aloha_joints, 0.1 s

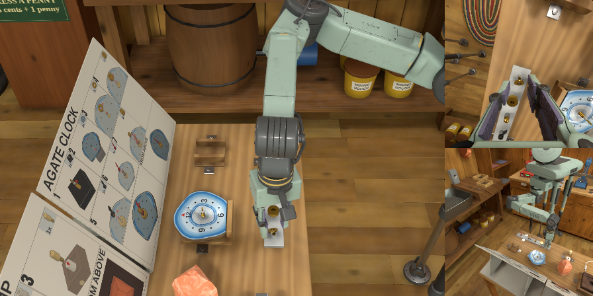R joints -2 106 -87 103 -74 89 -21, 511 402 46, 0 0 -100, 81 58 0, 33. Torso joints 619. Camera 347 964 899, 29 -62 -73, -93 -37 -5
[-0.029, 1.844, -1.517, 1.797, -1.292, 1.561, -0.362, 0.28, 0.619]

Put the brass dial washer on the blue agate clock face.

[-0.029, 1.829, -1.536, 1.810, -1.311, 1.544, -0.357, 0.28, 0.619]
